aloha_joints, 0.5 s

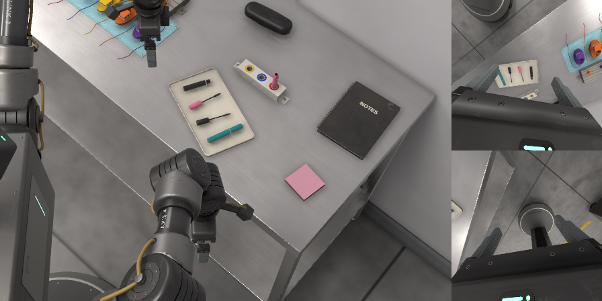R joints 125 -6 -106 93 -68 34 -169, 455 43 1083, 0 0 -100, 0 -100 0, 110. L joints -3 129 3 117 -69 34 125, 357 523 1118, 0 0 -100, 0 100 0, 110. Torso joints 719. Camera 408 -462 2326, 8 49 -87, 100 -7 5
[-0.052, 2.249, 0.050, 2.035, -1.212, 0.588, 2.181, 1.00, 2.181, -0.106, -1.847, 1.625, -1.187, 0.587, -2.952, 1.00, 0.719]

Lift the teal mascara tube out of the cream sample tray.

[-0.053, 2.253, 0.053, 2.028, -1.216, 0.595, 2.175, 1.00, 2.184, -0.108, -1.845, 1.616, -1.192, 0.594, -2.959, 1.00, 0.699]
